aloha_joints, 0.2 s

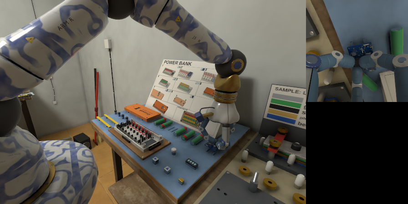R joints -9 46 -31 85 27 56 -85, 581 -107 895, 0 0 -100, 57 82 0, 10, tips 0 -13 133, 11 6 132, -11 7 133. Torso joints 529. Base. Camera 197 -349 1184, 48 81 -33, 86 -51 -1
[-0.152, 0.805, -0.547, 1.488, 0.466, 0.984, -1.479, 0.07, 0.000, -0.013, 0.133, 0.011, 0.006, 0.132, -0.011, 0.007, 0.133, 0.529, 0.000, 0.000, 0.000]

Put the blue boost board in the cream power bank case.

[-0.214, 0.761, -0.623, 1.523, 0.501, 1.025, -1.338, 0.00, 0.000, -0.010, 0.131, 0.008, 0.005, 0.130, -0.007, 0.004, 0.130, 0.528, 0.000, 0.000, 0.000]
